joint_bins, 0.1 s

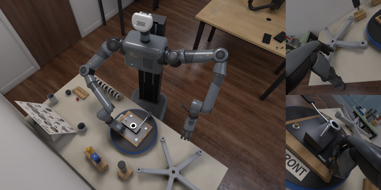R joints 41 45 -62 97 78 -47 -35, 520 -50 77, 1 0 -100, 15 99 1, 1, tips 17 33 107, 25 56 109, 6 44 73, -13 40 64. L joints 63 118 -101 115 -93 14 -166, 420 427 201, -1 0 -100, -100 0 1, 96, tips 17 13 122, 29 -106 123, 6 -107 125, -18 -107 121. Torso joints 613. Base. Camera 1021 329 1516, -50 -18 -84, -33 94 -1

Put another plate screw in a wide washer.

128 128 128 127 128 128 127 0 128 128 128 128 128 128 128 128 128 128 128 128 128 128 128 128 129 128 127 255 128 128 128 128 128 128 128 128 128 128 128 128 128 128 128 128
